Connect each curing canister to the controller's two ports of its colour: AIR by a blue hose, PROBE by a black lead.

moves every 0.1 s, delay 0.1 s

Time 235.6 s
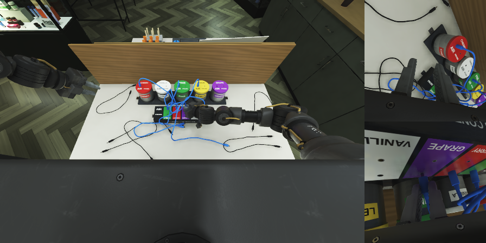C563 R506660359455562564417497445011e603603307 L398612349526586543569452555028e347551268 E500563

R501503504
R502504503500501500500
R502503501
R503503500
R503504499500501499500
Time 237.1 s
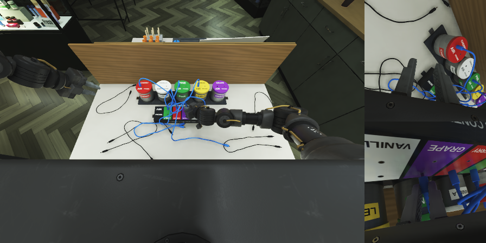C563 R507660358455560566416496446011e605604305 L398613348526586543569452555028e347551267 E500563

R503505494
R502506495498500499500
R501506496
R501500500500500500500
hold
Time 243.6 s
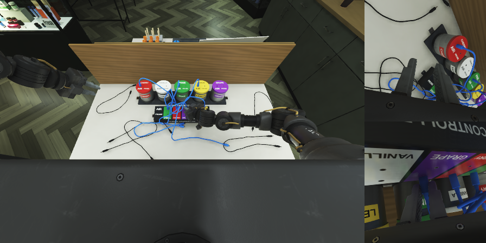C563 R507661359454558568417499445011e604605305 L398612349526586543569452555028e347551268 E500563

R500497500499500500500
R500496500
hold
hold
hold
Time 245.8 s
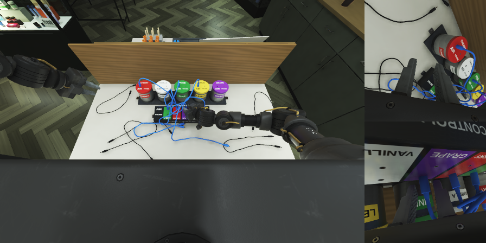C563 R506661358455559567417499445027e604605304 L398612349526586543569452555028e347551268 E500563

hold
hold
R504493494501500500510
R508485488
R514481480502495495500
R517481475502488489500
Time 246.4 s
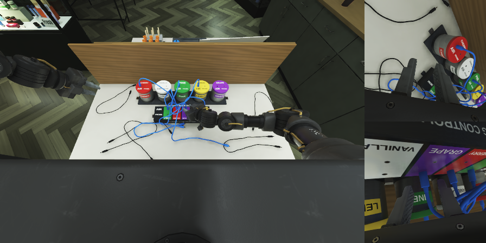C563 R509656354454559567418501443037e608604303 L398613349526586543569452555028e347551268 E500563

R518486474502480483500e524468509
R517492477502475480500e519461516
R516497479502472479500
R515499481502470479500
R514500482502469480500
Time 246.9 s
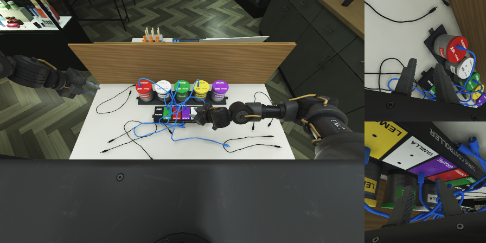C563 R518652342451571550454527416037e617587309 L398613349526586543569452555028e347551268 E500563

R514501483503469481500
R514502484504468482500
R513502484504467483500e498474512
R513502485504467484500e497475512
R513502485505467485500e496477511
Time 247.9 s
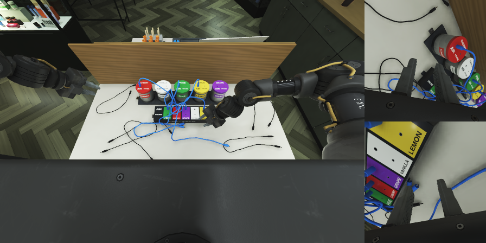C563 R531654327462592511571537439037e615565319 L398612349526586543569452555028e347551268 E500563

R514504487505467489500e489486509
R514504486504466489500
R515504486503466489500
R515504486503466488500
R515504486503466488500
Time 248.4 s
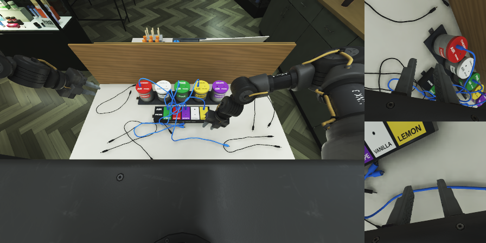C563 R538656320478597500597522493037e608559324 L398613349526586543569452555028e347551268 E500563

R516504486501466488500
R516504486500467489500e476490511
R517505485499467489500
R518505485498466488500
R519506485497467488500
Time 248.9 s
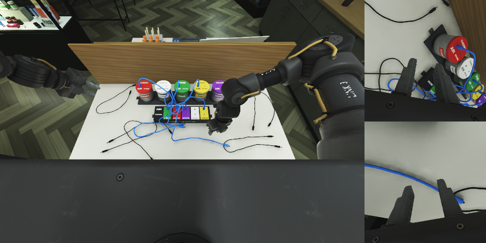C563 R547658312500600493586503551037e596555329 L398612349526586543569452555028e347551268 E500563

R520506485496467487500
R521507483494467487500
R522508483492468487500
R522510484492472489500
R520511486492476491500
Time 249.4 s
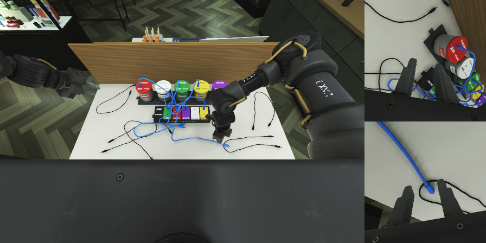C563 R558662305527596490545497589037e582558332 L398612349526586543569452555028e347551268 E500563

R516510490494483494500e487509501
R510509494497491497500e493507500
R505506497499496500500
hold
hold
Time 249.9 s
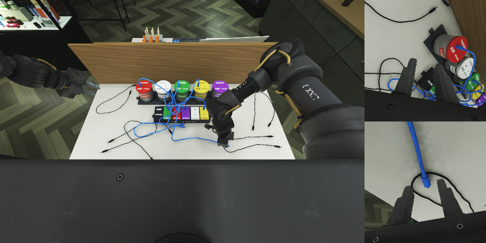C563 R563666302533594490528500596037e579562332 L398613349526586543569452555028e347551268 E500563

hold
R500501500
R500503500
R501505500500500501500
R502506500
R502506499501500502500
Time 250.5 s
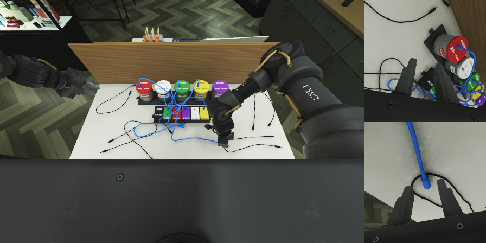C563 R563668302532594490528500596037e580563332 L398613349526586543569452555028e347551268 E500563

R502506498
R502506499
R502506499
R502505499
R502505499e506507498
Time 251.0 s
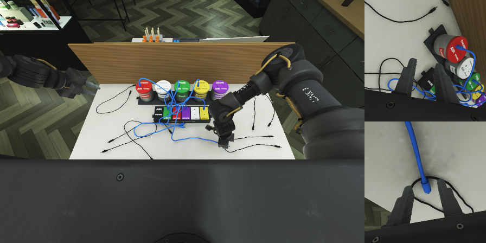C563 R564671301531595491529500596037e581566331 L398613349526586543569452555028e347551268 E500563

R502506500e508509497
R502506500e508509497
R502506500500500501500e507507497
R502505499e506507497
R502504499
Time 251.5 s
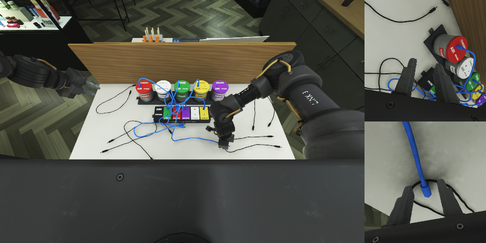C563 R565674301530595491528500596037e585570330 L398612349526586543569452555028e347551268 E500563

R501502499
hold
hold
hold
R500500500500500500462
hold
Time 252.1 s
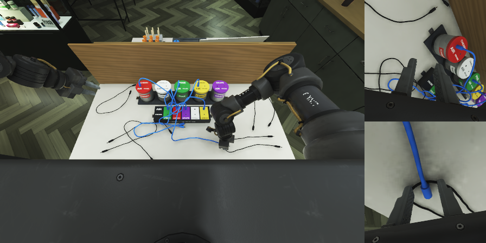C563 R565674301530595491528500596037e585570329 L398612349526586543569452555028e347551268 E500563

hold
hold
hold
hold
hold
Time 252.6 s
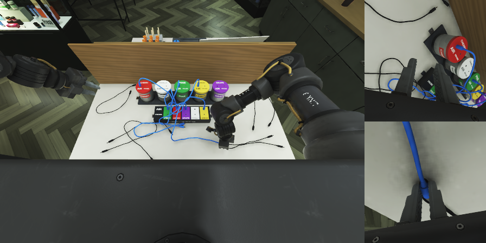C563 R565674301530595491528500596011e585570329 L398612349526586543569452555028e347551268 E500563

hold
R501492502
R501482505
R501470513501501502500
R502463522503503505500
R503461533505505512500
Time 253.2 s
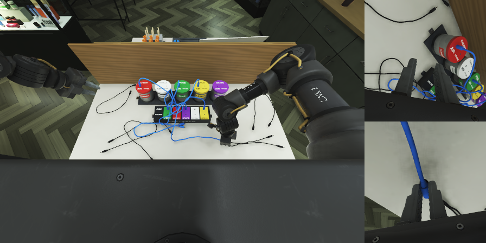C563 R566663306527596492530499595011e591560330 L398612349526586543569452555028e347551268 E500563

R503463540508507518500
R503466545510509522500
R503470545512511524500
R501472547513513525500e568489455
R500474547514514526500e560496452
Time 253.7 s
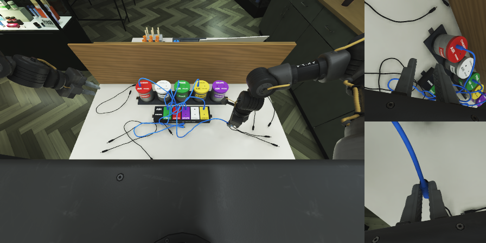C563 R566647328490599508547497588011e625546314 L398612349526586543569452555028e347551268 E500563

R499476548515515526500
R499477549517516526500
R499479550518515525500
R498481550519515524500
R496484551520513523500
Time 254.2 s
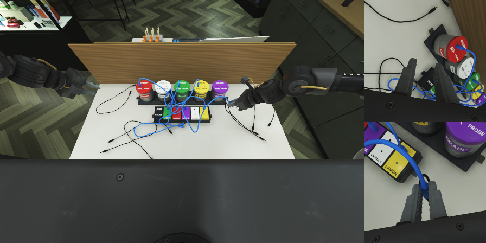C563 R565635353456580541568500573011e644552295 L398613349526586543569452555028e347551268 E500563

R494487552521512523500e505530487
R491492554522510521500e495532500
R489498554521508518500
R485505550518505514500
R483510543514502510500
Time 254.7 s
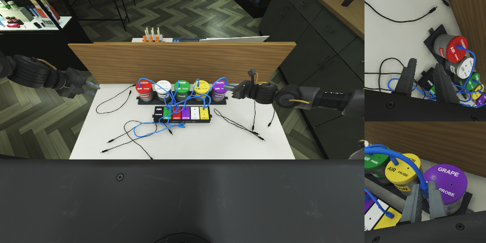C563 R561631380444543571578501562011e641568295 L398612349526586543569452555028e347551268 E500563

R484512529508501505500
R488511516
R492507506501500501500
hold
R499502500
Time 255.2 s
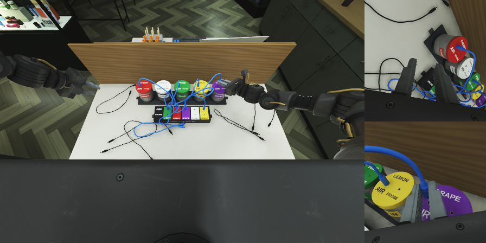C563 R557635389442535574579499562011e634576300 L398612349526586543569452555028e347551268 E500563

R499501500
hold
hold
hold
hold
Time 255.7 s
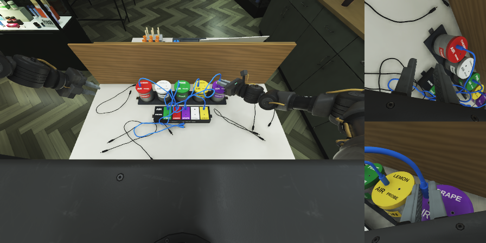C563 R556635389442535574579500562011e634576300 L398612349526586543569452555028e347551268 E500563

hold
hold
hold
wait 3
R499502500
R499504500499500499500
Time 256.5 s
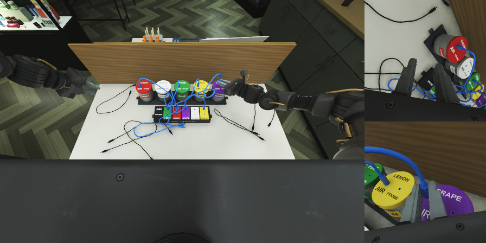C563 R556635389442535574579500562011e633576300 L398612349526586543569452555028e347551268 E500563

R499506500
R500507501
R500507500
R500506500
R500505500
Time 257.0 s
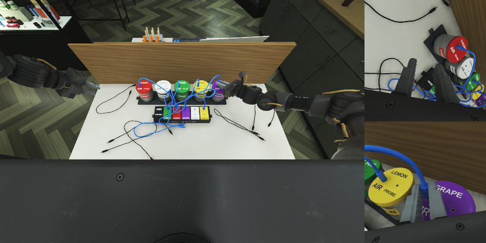C563 R556639389443536574579499562011e632577301 L398612349526586543569452555028e347551268 E500563

R500505500
hold
hold
hold
R500505499
R500507499
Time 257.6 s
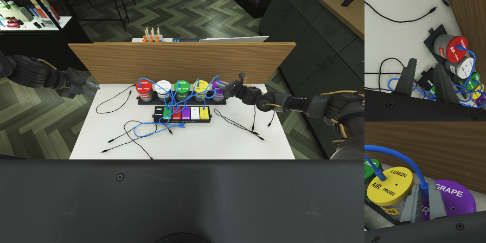C563 R556639389442535574579499562011e632578301 L398612349526586543569452555028e347551268 E500563

R500508499498500499500
R500510499
R500512499
R500515499497500498500
R500517499
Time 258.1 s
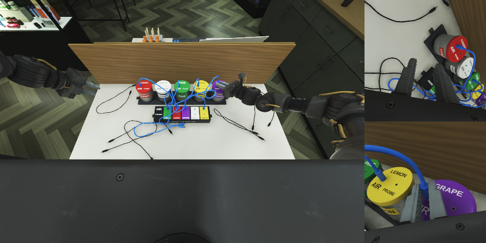C563 R556639390443534574579499561011e632579302 L398612349526586543569452555028e347551269 E500563

R500519499
R501521499
R500523499495500497500
R500525500494500497500
R500528500
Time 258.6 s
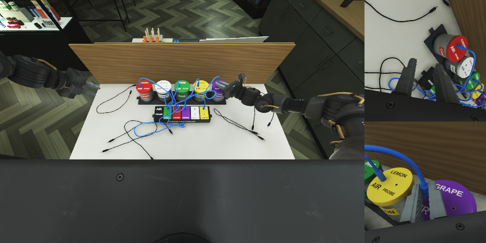C563 R556640390443533575579499561011e631580303 L398612349526586544569452554028e347551269 E500563

R500527500494499497500
R500528500
R500528500
R500529499494500496500
R501503504499500500500
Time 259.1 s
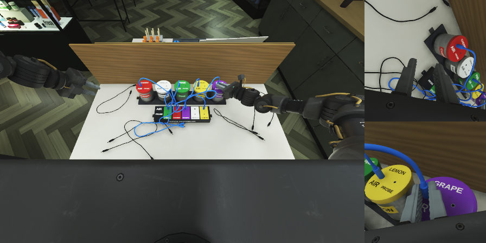C563 R557641391442533575579499561011e631581303 L398612349526586544569452554028e347551270 E500563

hold
hold
hold
hold
hold
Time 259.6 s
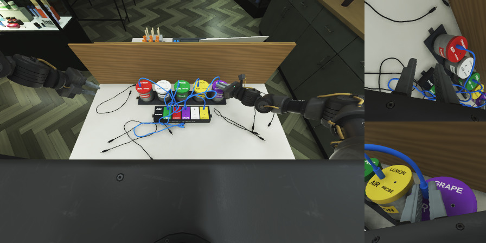C563 R556641390442533574579500562011e631581301 L398612349526586543569452555028e347551269 E500563

R500502504 L500502502
R500500504
hold
hold
hold
R500500501500500500500
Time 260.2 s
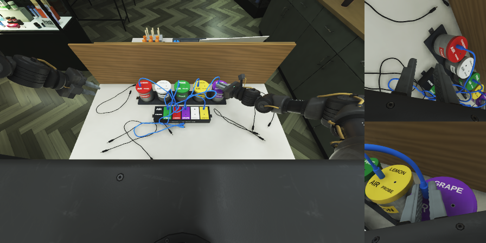C563 R556641389442534574579500562011e631580301 L398612349526586543569452555028e347551268 E500563

hold
hold
hold
R500500500
hold
hold
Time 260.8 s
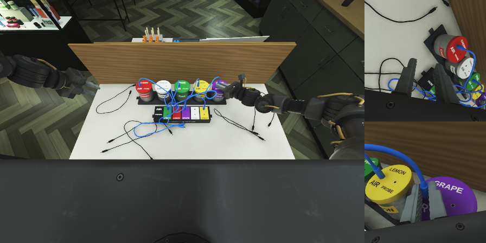C563 R556641389442534574579500562011e632580300 L398613349526586543569452555028e347551268 E500563

hold
R500500500500500500516
hold
hold
hold
hold
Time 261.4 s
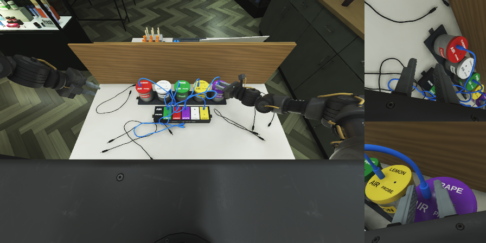C563 R556641389442534574579500562027e631580300 L398613349526586543569452555028e347551268 E500563

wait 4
R501500500
hold
hold
hold
R504496497 L507502498499499499492
R510492491 L516506496497498498500
R518487480 L528512492493494495500
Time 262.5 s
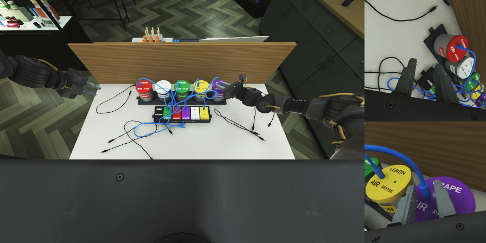C563 R558640387442534574579500562027e634579299 L401614348526587542567452556020e348551269 E500563

R524484470500501499500 L537516489488489493500
R530482463498502498500 L543520486483485491500
R533481460496503497500 L545522485481483490500
R534480460493504495500 L544524484481481491500
R534478462491507492500 L543524484481479493500
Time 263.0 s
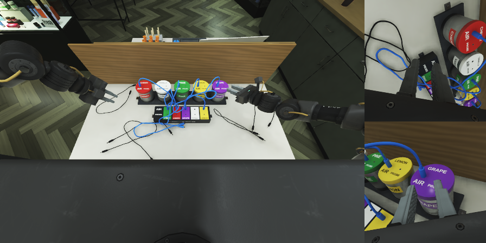C563 R573631370447540575581500558027e649568282 L422624341531592525543463583020e354557284 E500563

R536475466491510489500 L543525483481478495500e524512535
R538473471492513487500 L542525483482478496500
R541471477494517486500 L542525484483477497500
R542471483496519485500 L541525483484476498500
R542473489498519486500 L541526483484476500500
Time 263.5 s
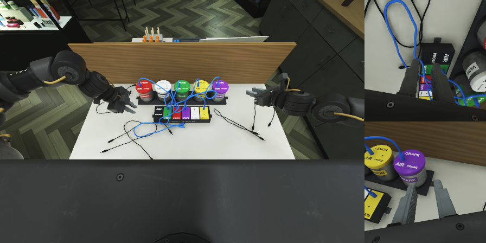C563 R593617356477558578592486537027e658554265 L443637333531595508503490599020e368565301 E500563

R539478494499517488500 L541528482485477501500e534517528
R530485497500513492500 L541530482487477501500e537514527
R521492499500508495500 L540531483489478502500e536519522
R511496500 L535532485491483502500e533524516
R504498501 L529532487494488501500e528525509
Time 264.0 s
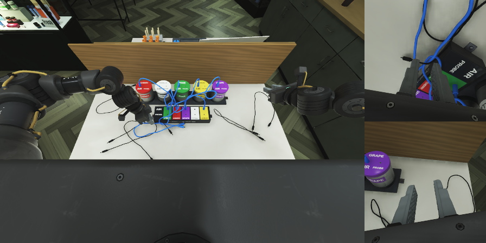C563 R606610353500560580595475519027e659551262 L464652324528596498466511594020e386575313 E500563

L518526492497494500500
L509518496499498500500
L503509499
hold
hold
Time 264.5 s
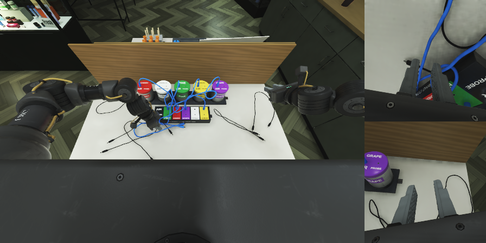C563 R606610354500560580595474519027e659551262 L469661322527596497461514591020e392581314 E500563

hold
L501505500
L503512500
L505520500
L507523500500499500500
L506521500
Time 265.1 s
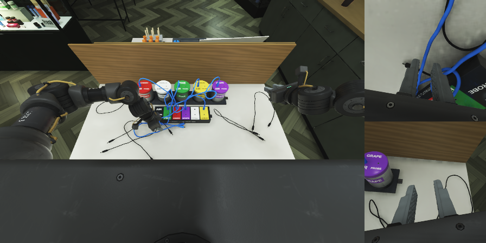C563 R606610354500560580595474519027e659551262 L471666322527596497461514591020e394586313 E500563

L505517500
L503509500
hold
hold
L500499500500500500480
hold
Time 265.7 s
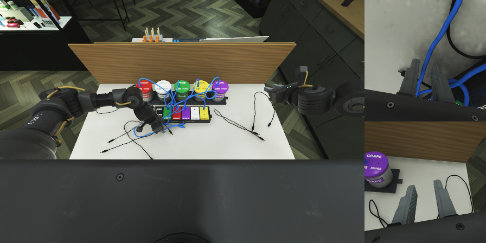C563 R606610354500560580595474519027e659551262 L473672322527596497461514591020e396589313 E500563

L500500500
hold
hold
hold
L499492496
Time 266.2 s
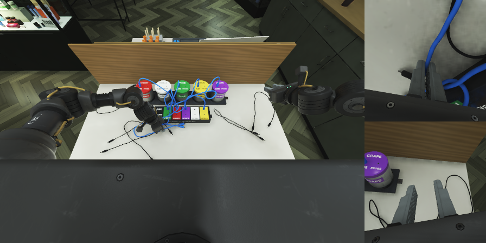C563 R606610354500560580595474519027e659551262 L473672322527596497461514591004e396589313 E500563

L499484491500501500500
L499476480500506500500
L499475469500512500500
L499483456500519500500
L498497450500524500500e502502500
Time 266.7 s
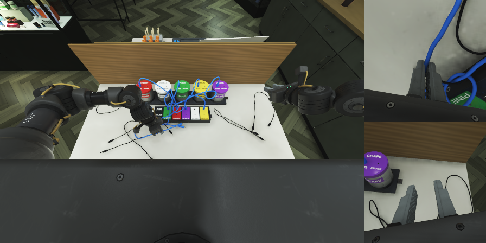C563 R606610354500560580595474519027e659551262 L472663313527596495471513595004e394585314 E500563

L498517460499521500500
L499530479499515500500
L500530493500508500500
L500522498
L499511500
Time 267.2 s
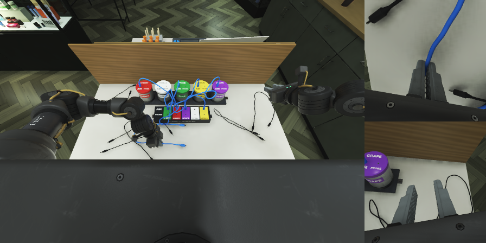C563 R606610354500560580595474519027e659551262 L472672299524596487498513599004e396593310 E500563

hold
hold
hold
L500500500500500500524
hold
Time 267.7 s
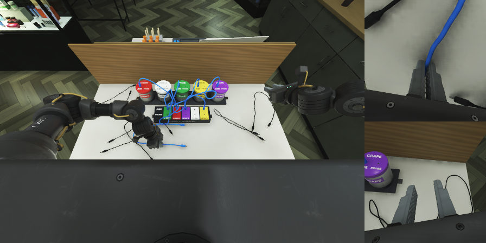C563 R606610354500560580595474519027e659551262 L472674299524596488498513599004e395593310 E500563

hold
hold
hold
hold
L500492502500500500496
L501484505500501500500
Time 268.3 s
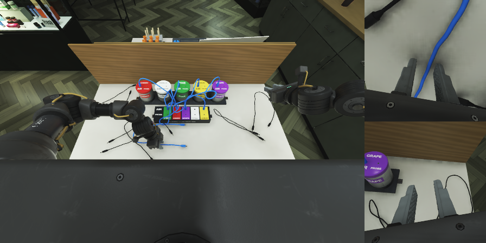C563 R606610354500560580595474519027e659551262 L472674299524596488498513599028e395593310 E500563

L506477514501506499500
L512477523502513499500
L514484528503521502500
L514493528503528504500e538474529
L510499524503532506500e543472528
